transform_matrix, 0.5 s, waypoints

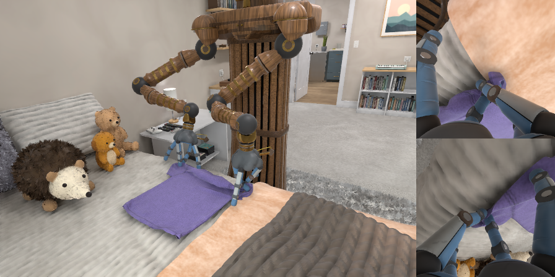R 476 -163 24, 42 1 -91, 91 0 42, 0, tips 0 -9 181, 116 0 177, 0 7 183, -115 0 177. L 509 239 26, 0 0 -100, -9 100 0, 0, tips 0 -16 170, 116 0 177, -21 11 165, -129 0 171. Base. Camera 1304 660 618, -74 -56 -37, -59 81 -7
right matrix: -0.004 0.906 0.424 0.476 1.000 0.002 0.005 -0.163 0.004 0.424 -0.906 0.024; gripper: 0.000; thumb: 0.000 -0.009 0.181; index: 0.116 0.000 0.177; middle: 0.000 0.007 0.183; ring: -0.115 0.000 0.177
left matrix: -0.996 -0.092 -0.003 0.509 -0.092 0.996 -0.002 0.239 0.004 -0.002 -1.000 0.026; gripper: 0.000; thumb: 0.000 -0.016 0.170; index: 0.116 0.000 0.177; middle: -0.021 0.011 0.165; ring: -0.129 0.000 0.171
base: 0.000 0.000 0.000

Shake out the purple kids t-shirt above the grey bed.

right matrix: -0.004 0.928 0.374 0.486 1.000 0.005 -0.004 -0.163 -0.005 0.374 -0.928 0.036; thumb: 0.000 0.027 0.155; middle: 0.000 -0.045 0.141
left matrix: -0.996 -0.091 0.010 0.520 -0.091 0.996 0.004 0.240 -0.011 0.003 -1.000 0.038; thumb: 0.000 -0.030 0.158; middle: 0.000 0.033 0.147; ring: -0.131 0.000 0.170
